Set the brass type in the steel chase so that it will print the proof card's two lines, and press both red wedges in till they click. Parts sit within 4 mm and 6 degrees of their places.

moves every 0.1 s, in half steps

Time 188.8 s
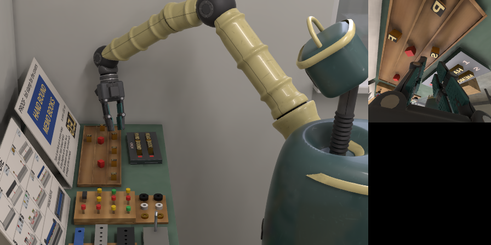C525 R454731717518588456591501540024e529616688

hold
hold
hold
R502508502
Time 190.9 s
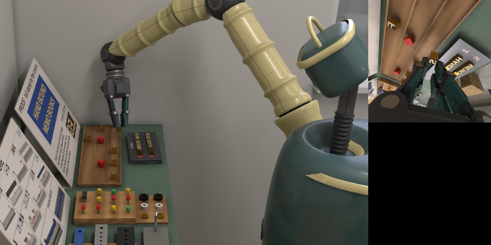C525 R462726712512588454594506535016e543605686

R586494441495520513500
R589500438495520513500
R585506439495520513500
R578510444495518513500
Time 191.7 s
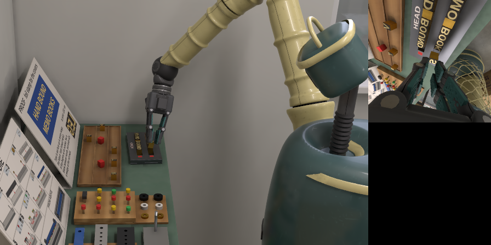C525 R487730693489586450597521515016e569593687

hold
hold
R500500498500502500500
hold
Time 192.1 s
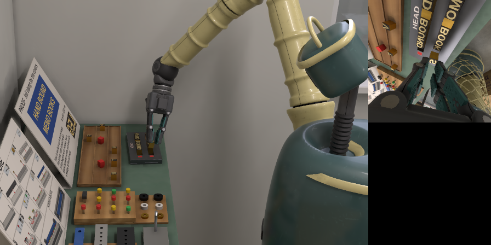C525 R487730694489586450597521515016e569593687

R498502498500500500500
R498506498
R498508498
R500510498
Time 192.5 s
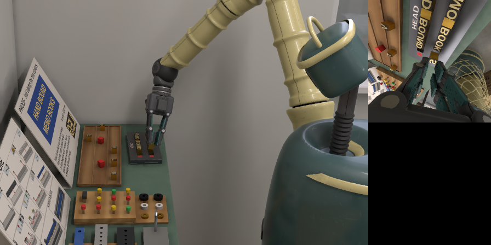C525 R487731693489586450597521515016e569593688

R500510498
R500510500
R500508500
R500508498
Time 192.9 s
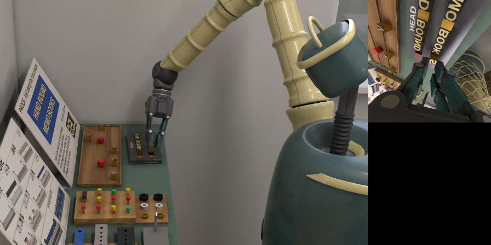C525 R487733693489586450597521515016e567594689

R500506498
R502504498
R504502501
R502502500501500496500
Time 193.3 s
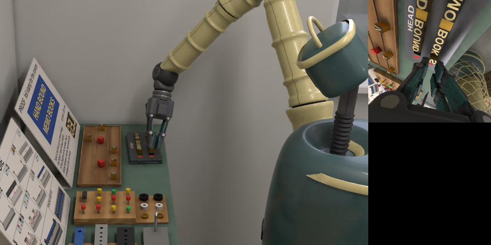C525 R487734693489586450597521515016e568595689

R498504500502500490500
R494506499503500482500
R492506499504500478500
R492506499504500480500
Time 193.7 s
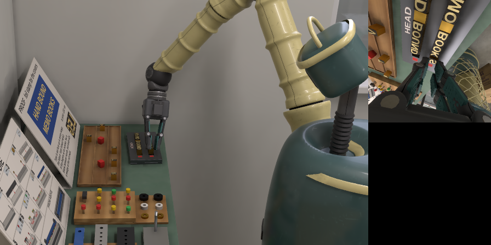C525 R486735693499588452598510515016e558595683

R494504499503500482500
R496504501502500488500
R497502504501500494500
R500500502
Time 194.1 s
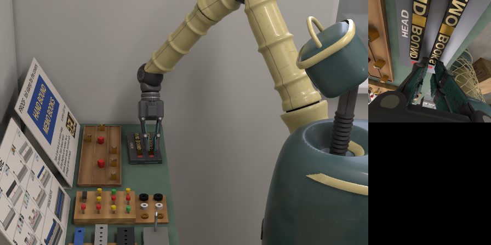C525 R485736694507588453599500515016e551596679

hold
R500500500
hold
R500500500500500500510
R500500500500500500508
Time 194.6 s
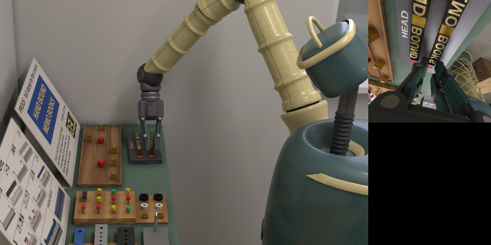C525 R485736694507588453599500515026e551596679

hold
hold
hold
R500494498
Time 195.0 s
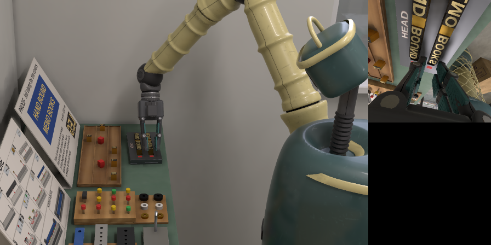C525 R485736694507588453599500515024e551596679

R500486498
R500480500
R496476501500498500500
R485474505500490500500
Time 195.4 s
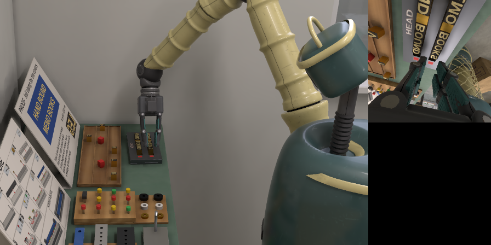C525 R485732694508588453599500517024e552594678

R468476510500480500500
R437482521500464500500
R410490532500448500500
R395498539500440500500
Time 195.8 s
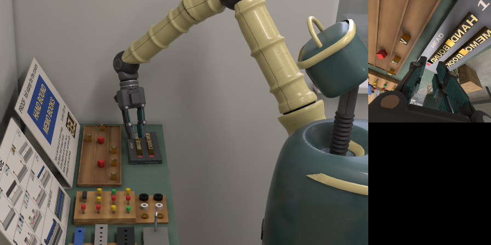C525 R469728700521588458589501546024e543600679

R391502540500436500500
R395504539500438500500
R404508535500446500500
R430514525500460500500
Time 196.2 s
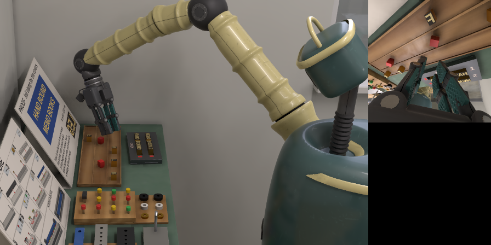C525 R447730709538588471559501580024e520620681

R461516515500476502500
R485508505502490502500
R496500501
hold
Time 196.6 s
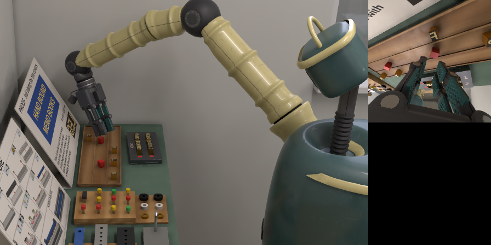C525 R444731710539588473556501583024e518622681

R500500498500500500500
R500502500
R500510500
R502518502
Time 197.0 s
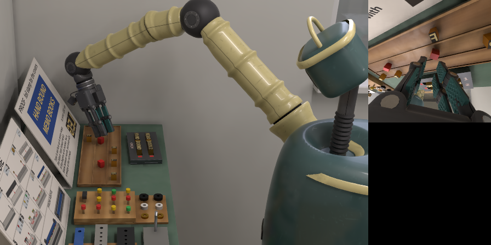C525 R444733710539588473556501583024e518623681

R502522502
R502518500
R500510498
R500504498500500500476
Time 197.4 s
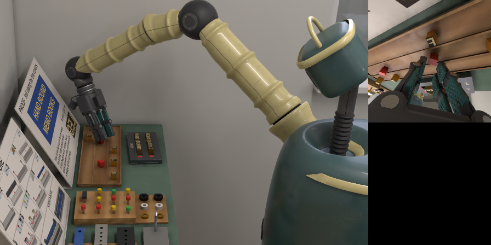C525 R445736710539588473556501583024e516625682

hold
hold
hold
hold
R500490500
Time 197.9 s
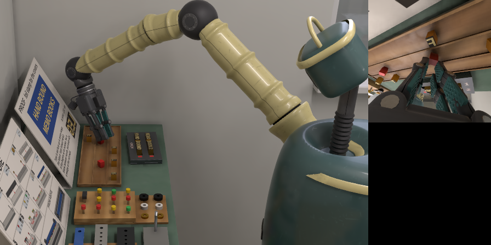C525 R445736710539588473556501583016e517625682

R500480500
R500468498
R503462496
R516464491498508502500
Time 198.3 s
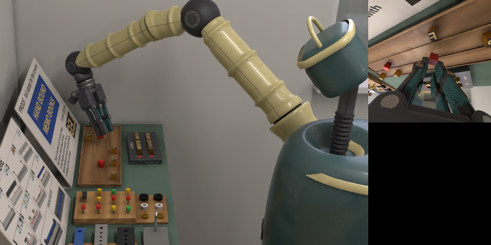C525 R445729710539588473556501583016e520620681

R536472482495520503500
R568480472493538507500
R595490459490552508500
R611496450490560512500
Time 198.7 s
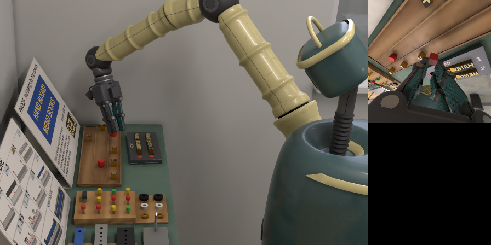C525 R458726704526588460575507566016e534609684

R616500449491564513500
R613504450491562513500
R600508454493556513500
R573514467496540509500
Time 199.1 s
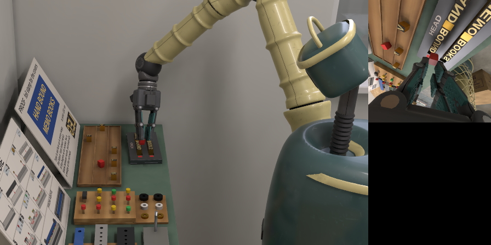C525 R482728693496586450595519525016e563594686

R542516482499522504500
R518512493500510500500
R505502497
hold
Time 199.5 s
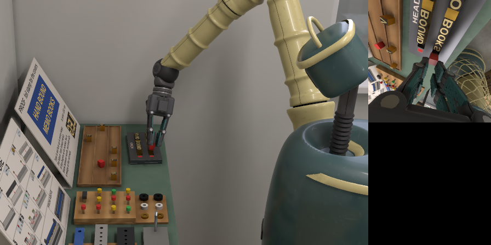C525 R488730690489586450597521515016e570592686

hold
R498502500
R498506498
R499508496
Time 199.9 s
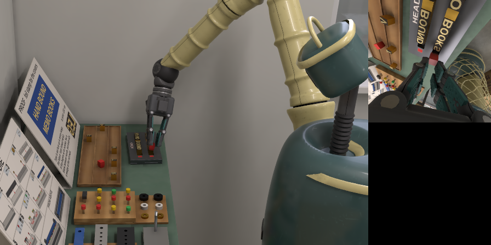C525 R488731690489586450597521515016e569592687

R498510498
R500510500
R500510502
R500510502
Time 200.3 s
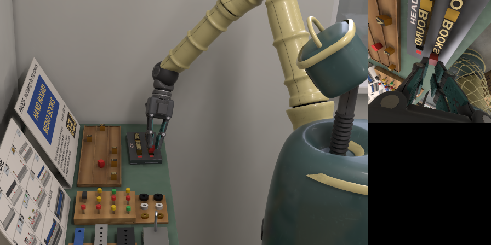C525 R487733690489586450597521515016e568594688

R500508502
R500506500
R502504498
R504504499
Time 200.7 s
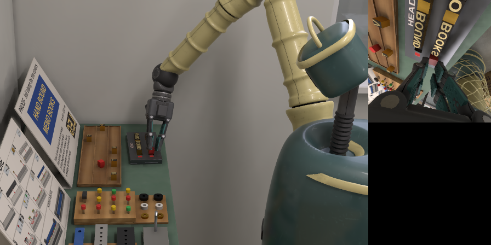C525 R487734691489586450597521515016e568594689

R502502500500500498500
R498502500501500494500
R494504497503498486500
R493504497504500480500
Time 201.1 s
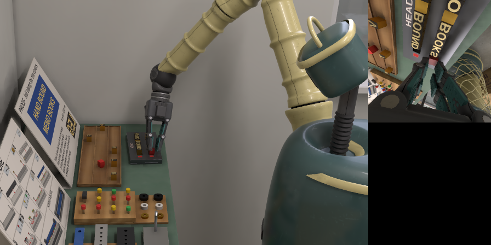C525 R487735691494587451598516515016e563594686

R493506497504500478500
R493506497504500480500
R494508497503500484500
R496508499
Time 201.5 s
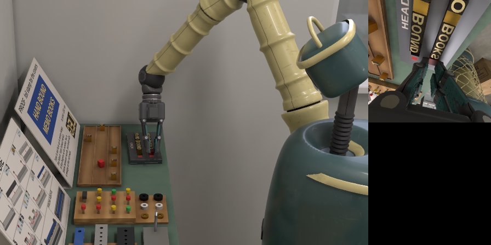C525 R486736690507588453599501515016e551595678

R500510500
R500514500
R500516500
hold
